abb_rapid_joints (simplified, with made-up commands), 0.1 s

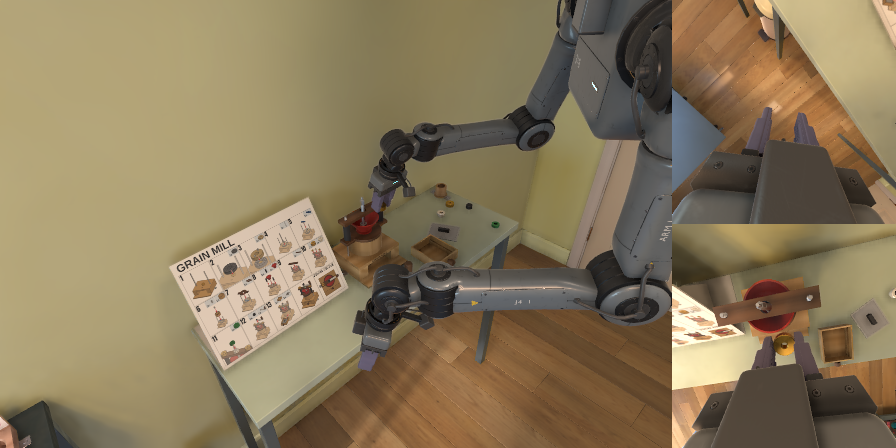R joints 7 14 -25 98 -9 -89 71, 479 -191 236, 24 -18 -95, -60 -80 0, 29. L joints -8 -1 3 97 3 -74 -3, 434 270 167, 26 2 -97, 6 -100 0, 34. Torso joints 703. Base. Camera 300 790 908, 25 -77 -59, -96 -25 -9
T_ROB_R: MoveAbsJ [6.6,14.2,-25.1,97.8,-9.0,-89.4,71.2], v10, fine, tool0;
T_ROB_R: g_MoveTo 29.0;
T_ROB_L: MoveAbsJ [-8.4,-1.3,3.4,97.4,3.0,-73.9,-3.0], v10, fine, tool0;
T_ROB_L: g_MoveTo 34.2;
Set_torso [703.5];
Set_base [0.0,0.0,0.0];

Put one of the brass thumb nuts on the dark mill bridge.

T_ROB_R: MoveAbsJ [12.8,8.5,-22.9,90.8,-12.9,-89.7,64.3], v400, fine, tool0;
T_ROB_R: g_MoveTo 18.1;
Set_base [-0.1,0.0,0.0];
